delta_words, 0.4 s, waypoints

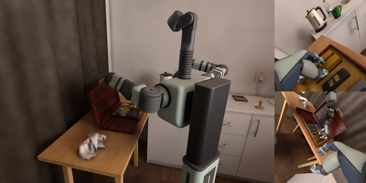R 271 473 1311, 0 100 -1, -100 0 -4, 40, tips 13 13 104, 20 66 105, 5 66 105, -8 34 55. L -9 597 1279, 20 98 1, -26 6 -96, 17, tips 13 -25 104, 20 -54 106, 5 -54 105, -8 -36 47. Base. Camera 637, 0 34 94, 100 -1 0

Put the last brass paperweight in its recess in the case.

R up 1 near 1 tipaway 0 open 1t500500500i500500500m500500500r500500500 L down 7 tipaway 0 close 15t503480493i499511497m499507497r500500501 B500500500
